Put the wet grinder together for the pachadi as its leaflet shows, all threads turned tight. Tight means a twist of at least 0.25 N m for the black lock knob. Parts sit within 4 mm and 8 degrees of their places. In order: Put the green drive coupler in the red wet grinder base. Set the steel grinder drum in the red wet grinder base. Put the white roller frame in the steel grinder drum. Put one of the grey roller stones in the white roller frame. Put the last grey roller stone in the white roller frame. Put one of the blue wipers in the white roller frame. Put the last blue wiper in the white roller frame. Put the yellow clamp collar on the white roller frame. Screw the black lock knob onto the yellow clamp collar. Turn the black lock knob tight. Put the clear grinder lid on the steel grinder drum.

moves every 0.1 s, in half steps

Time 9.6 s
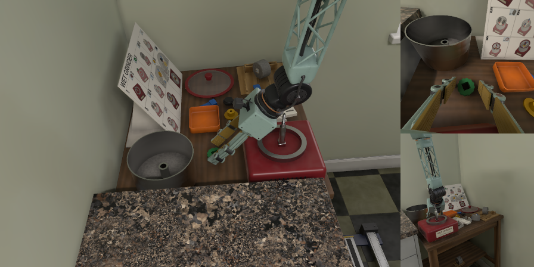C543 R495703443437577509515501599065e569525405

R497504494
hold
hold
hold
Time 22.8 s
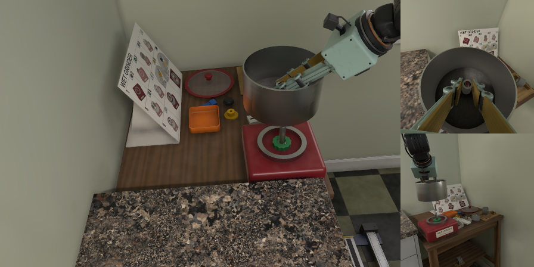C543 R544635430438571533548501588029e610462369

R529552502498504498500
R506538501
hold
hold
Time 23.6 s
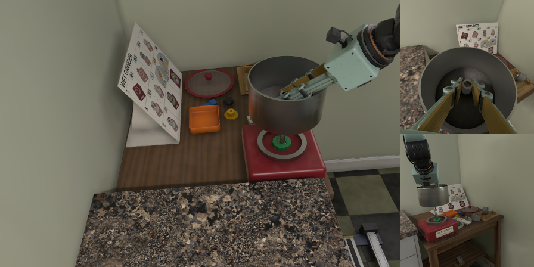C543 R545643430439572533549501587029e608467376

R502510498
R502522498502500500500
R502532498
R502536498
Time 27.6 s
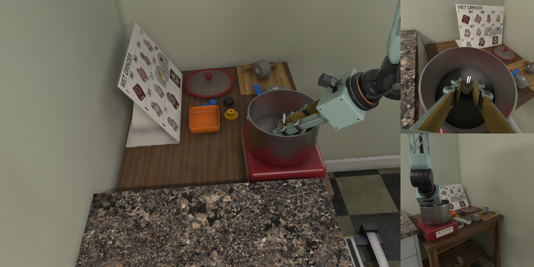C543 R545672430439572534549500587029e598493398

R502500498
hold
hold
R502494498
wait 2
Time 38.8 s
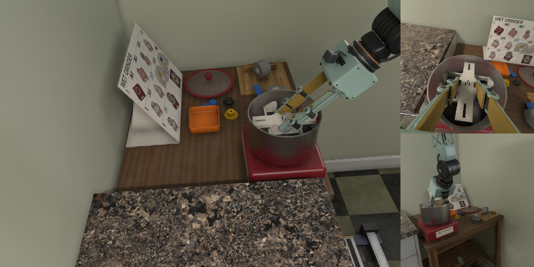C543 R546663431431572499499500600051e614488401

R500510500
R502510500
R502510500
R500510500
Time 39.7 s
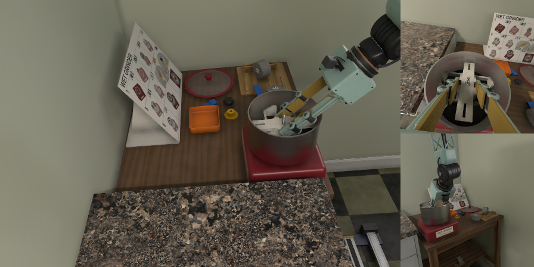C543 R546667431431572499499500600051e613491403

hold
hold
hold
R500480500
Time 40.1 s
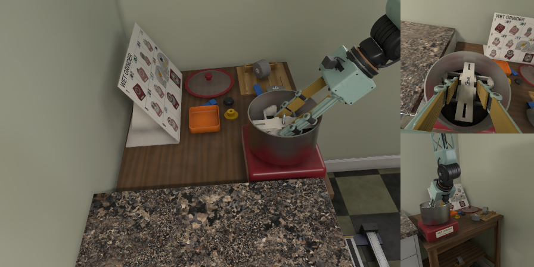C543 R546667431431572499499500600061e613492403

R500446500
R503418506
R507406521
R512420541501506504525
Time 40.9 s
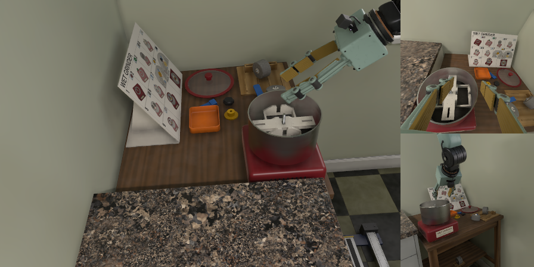C543 R550644447424564513517500599086e624480395

R534514604507540531500
R534516608508540529500
R534516608508542527500
R534516606506542529500
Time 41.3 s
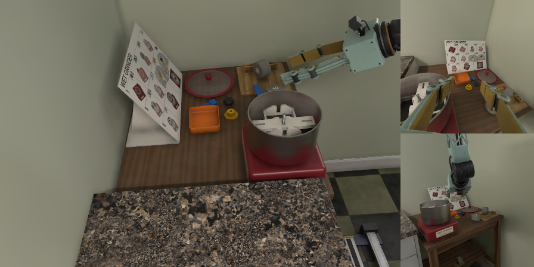C543 R557646470420547537543503590086e630493408

R534516604506542529500
R531522600508544529500
R530528591508546529500
R526548577508540525500
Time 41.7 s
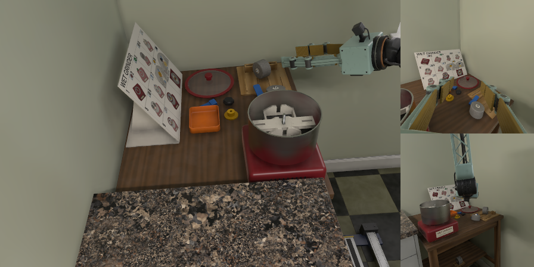C543 R563650491425530560565513575086e629509419

R521568562506526515500
R516588542505514507500
R509602523
R505610509
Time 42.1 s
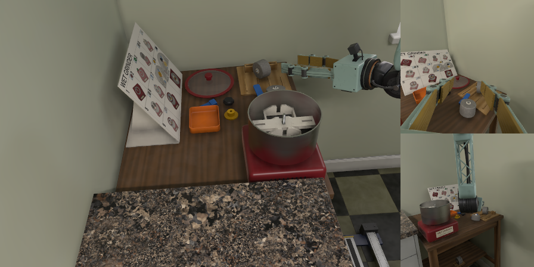C543 R566667500430523568571516568086e627531430

R502612502
R502600498
R502582498
R502550498
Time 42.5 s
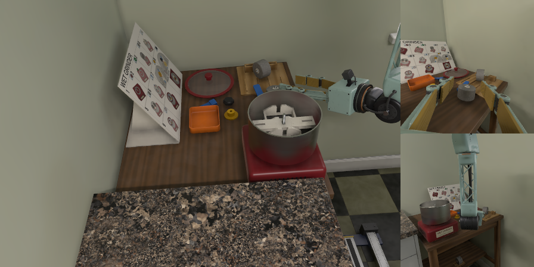C543 R566688501430522568572516568086e626551437

R502524498
hold
hold
R500500502
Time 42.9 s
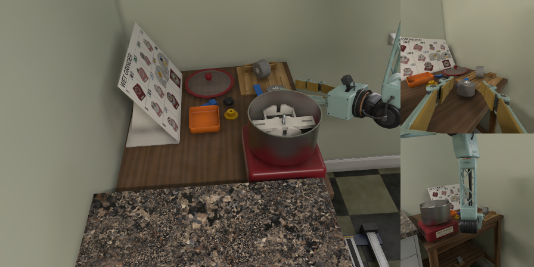C543 R566691500431522569572516567086e626554437

hold
hold
hold
R500500502
hold
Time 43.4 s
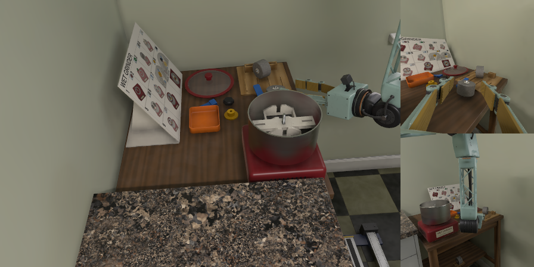C543 R566691501431523569572516567086e625554437

hold
hold
R484518513
R467538525
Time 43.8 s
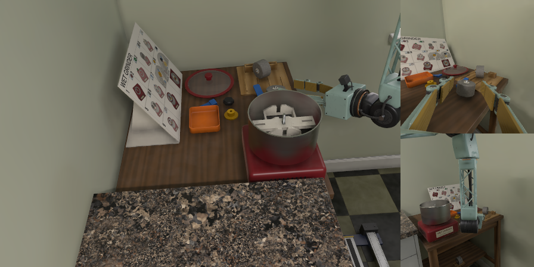C543 R564693503431523569572516567086e625555438

R464544528
R473534520502502500500
R480524513
R485520510
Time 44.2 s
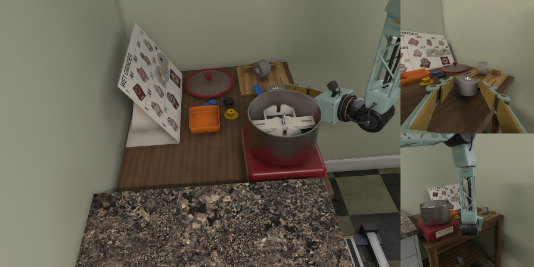C543 R558700507431522569572515567086e619564439

R493508507
hold
hold
R500500498498500500472
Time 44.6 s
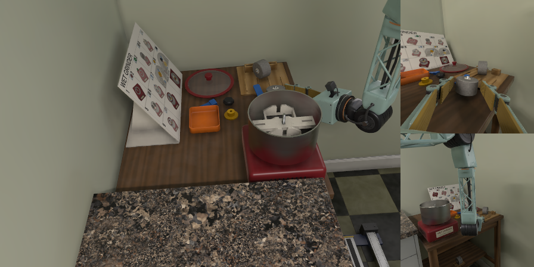C543 R558701508431522569573515567086e618565438

hold
R500500500500500500500
hold
hold
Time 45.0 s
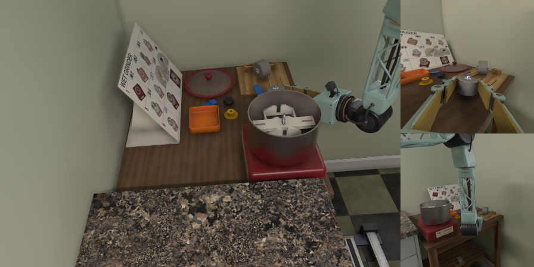C543 R558701507431522569573516567070e618565438

hold
hold
hold
R500478500
R500452498
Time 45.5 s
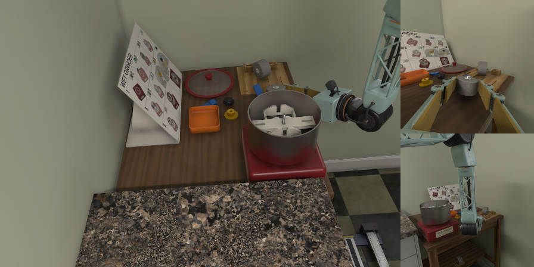C543 R558698508431522569573516567070e618563438

R497422490
R495410482502498498500
R493426479505488493500
R493450479508478487500
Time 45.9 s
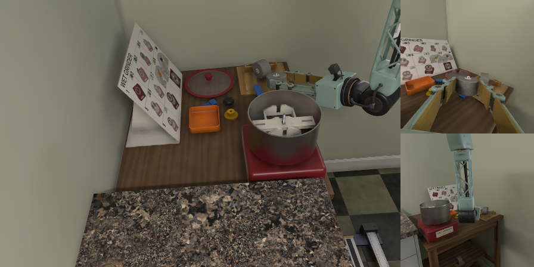C543 R557682504430525567570511570070e618546434

R493464479513466480500
R494464473515460476500
R495458464514458472500
R492452459514458470500
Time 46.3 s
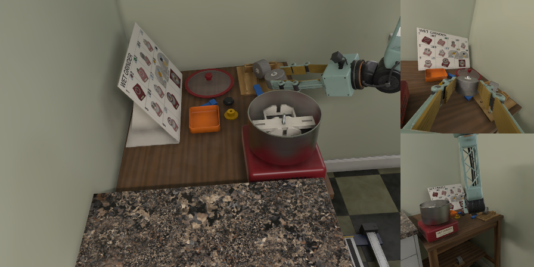C543 R555675497419533548548491587070e627533431

R491448455516460469500
R491448457516460471500
R490450457514458472500
R490450457514458472500
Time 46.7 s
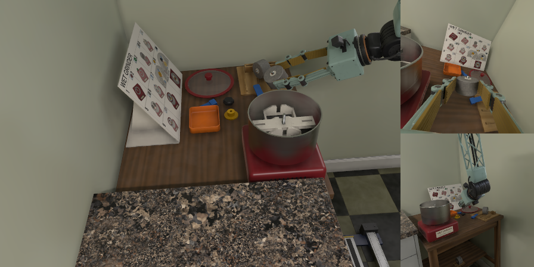C543 R553664487417548528517473595070e629516423

R491448455514458472500
R491450455516460471500
R491450457516460469500
R490450457514460470500
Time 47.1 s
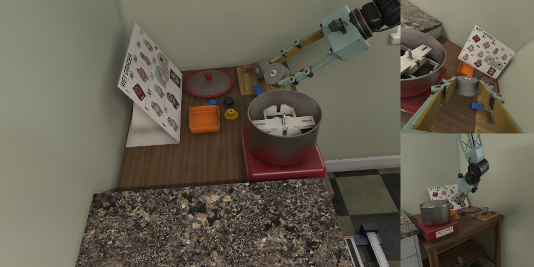C543 R551654477423563511482463591070e627500412

R490450457514458470500
R490450457514458472500
R491450457514460472500
R490448457516460469500
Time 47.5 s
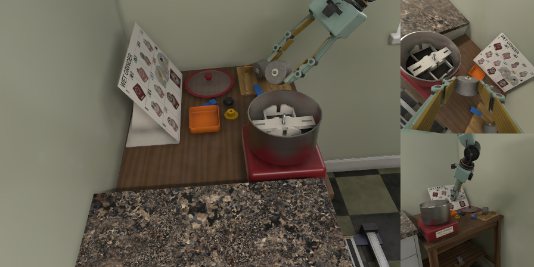C543 R549644468438578498448461576070e621486401

R490448457516460469500
R490450457514460470500
R492450459514460470500
R490450459514460470500
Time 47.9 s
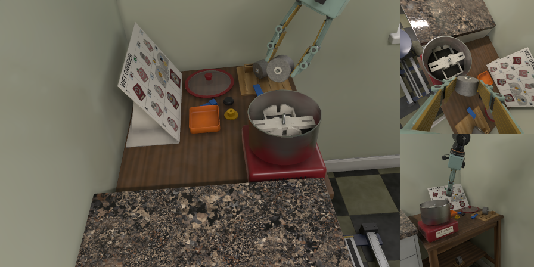C543 R547633459459591492421468552070e612475387

R490452457514460470500
R490454459514460470500
R491460465514460470500
R494470473514460470500
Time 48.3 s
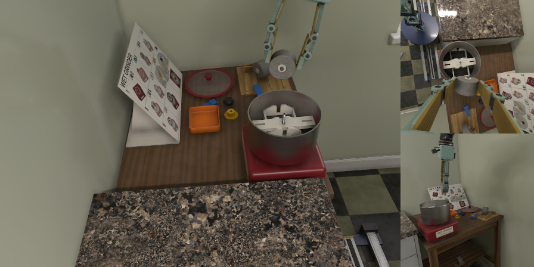C543 R546625450482598494404484523070e604468375

R495480479514460470500
R495492481514462470500
R492520471509476478500
R490552463504488489500
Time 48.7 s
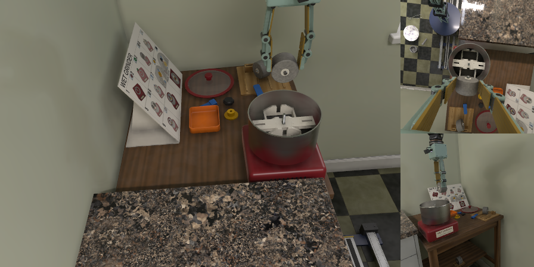C543 R544626445500600500400500500070e595467368

R494576475
R497580490
R500570500
R502554500
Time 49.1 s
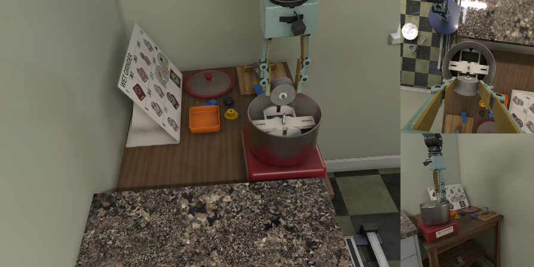C543 R544643442501600500400501499070e589473373

R500542500
R500538498
R500524498
hold
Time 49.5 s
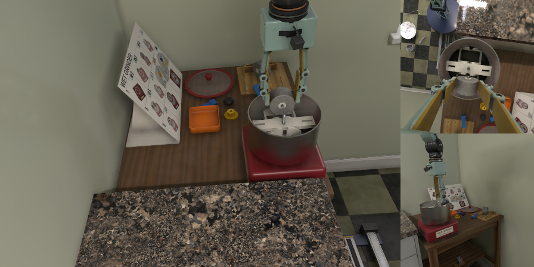C543 R544650442501600500400501499070e587477377

hold
hold
hold
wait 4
R500504498
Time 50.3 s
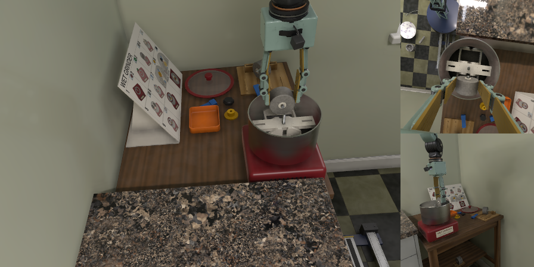C543 R544650442500600500400500499070e587477377

R500514498502500500500
R500524500
R500528500
R500528502
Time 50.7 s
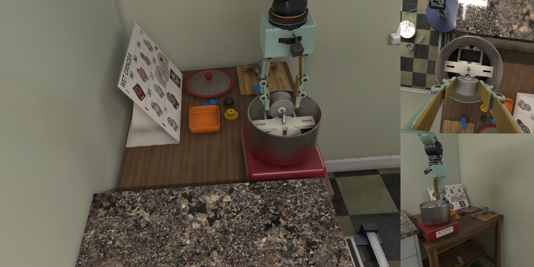C543 R544655442501600501400501499070e585480378

R500528500
R502528500
R500526500
R500518500
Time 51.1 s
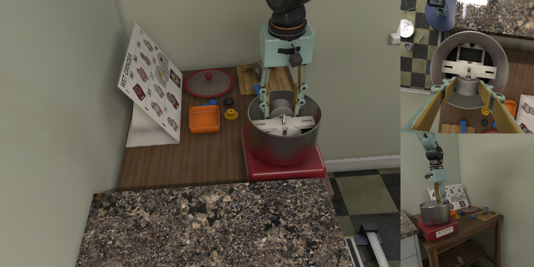C543 R544662442501600501400501499070e583484382

R500512498
R502512498
R500510500
R500506500
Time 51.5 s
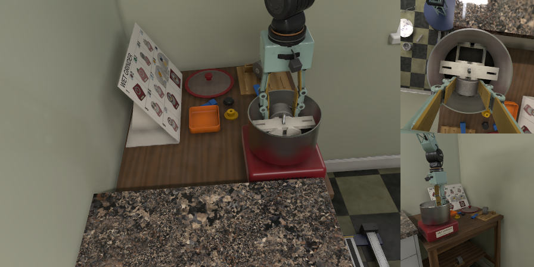C543 R544665442501600501400501499070e582485383

hold
hold
R500500500500500500510
R500500500500500500508
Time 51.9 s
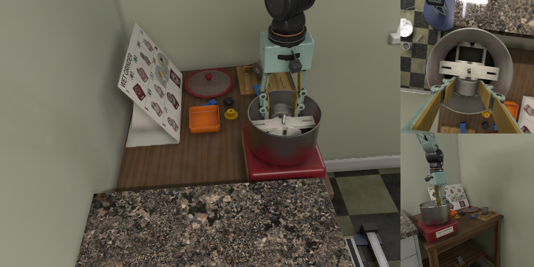C543 R544665442500600501400500499070e582486383

hold
hold
R500494500
R500464500
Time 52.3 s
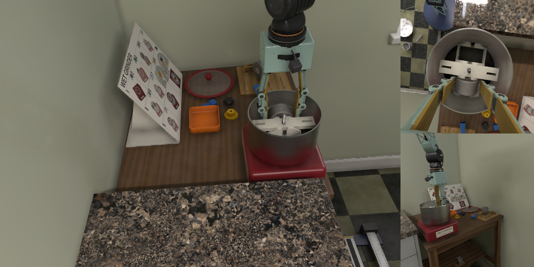C543 R544665442500600501400500499079e582485383

R500430500
R501404506
R502402516498502500507
R504424540500508502500
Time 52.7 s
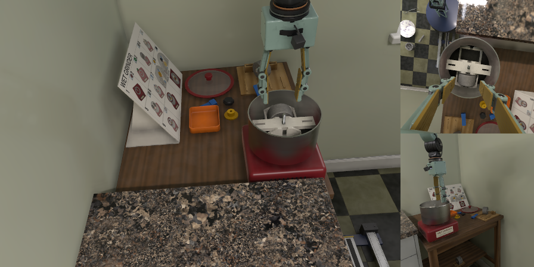C543 R544647443500600502400500500079e588475375

R504458566503516506500
R505498586504526512500
R508526596506532515500
R509542600508534515500
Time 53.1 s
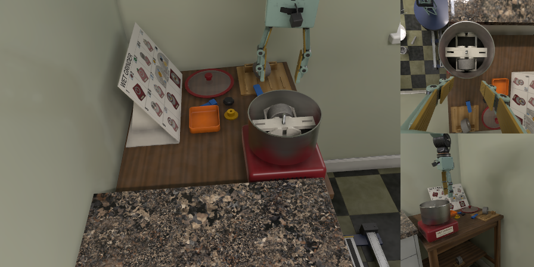C543 R545644460494600505402493517086e593478381

R507548602510532515500
R508550604512532514500
R509548604512532514500
R509548602512530514500
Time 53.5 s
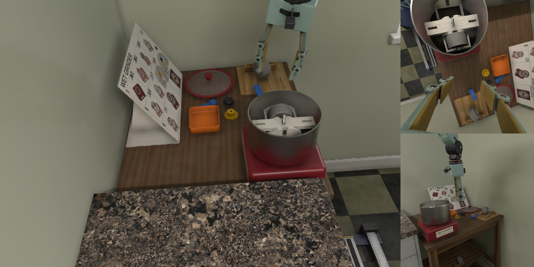C543 R546653482487598511410483539086e595489394

R508548604515530516500
R508550606515532516500
R508548604514532514500
R509550604512530514500
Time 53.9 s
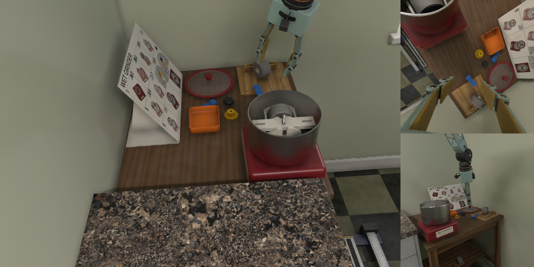C543 R548663504481596521423472557086e597502406

R509550602514530514500
R509548604515532516500
R507548602515532516500
R509546600514530514500
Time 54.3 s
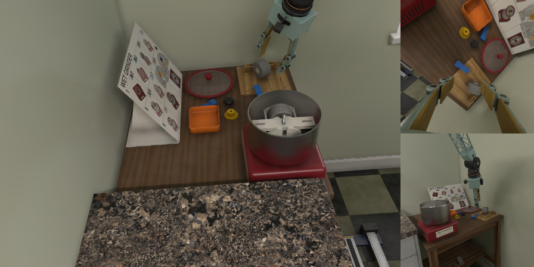C543 R550673525478592531441462571086e599517416

R505544590514526512500
R502532566512520510500
R503520544509514507500
R501508520
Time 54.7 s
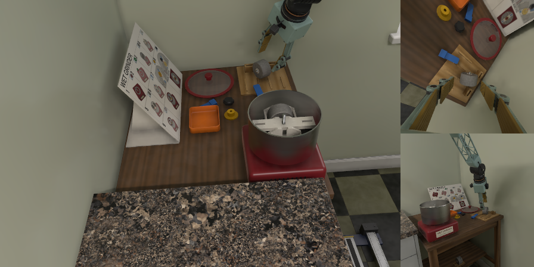C543 R550680540477589538454455577086e600529422

hold
R500502500504502501500
hold
hold
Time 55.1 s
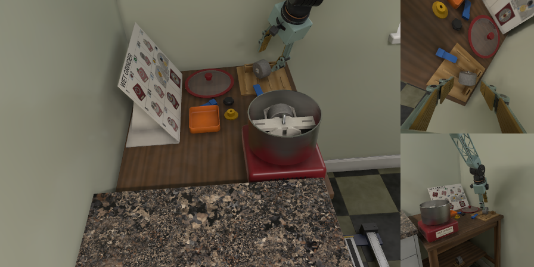C543 R550681541477588540456453577086e600529422

R494526513
R487550524
R486560526
R489544520
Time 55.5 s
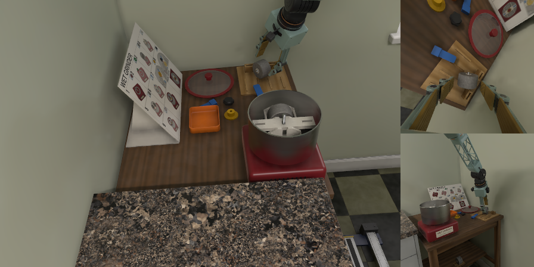C543 R548689545477589540456454577086e598538426

R492528515
R494524513
R497512507
hold
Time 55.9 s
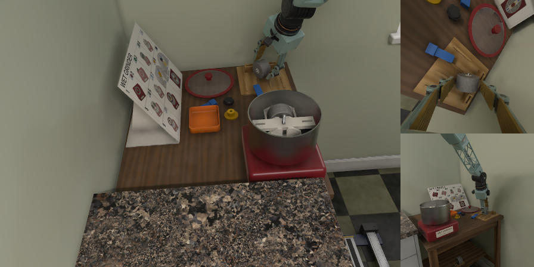C543 R547694547477589540456454577086e597544427

hold
R500500500502498500472
hold
R500500500500500500500
